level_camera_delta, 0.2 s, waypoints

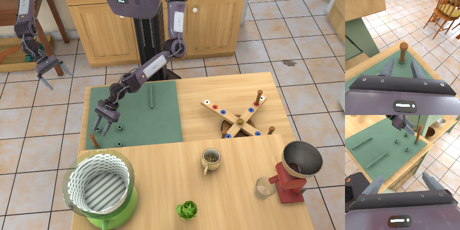R -596 1079 981, 55 71 -45, -58 -6 -81, 110. L -381 1158 732, -45 64 -62, -81 0 59, 47. Camera 1268, -3 82 58, 100 3 0

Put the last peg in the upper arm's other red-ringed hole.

R500500500 L496504494500500500493
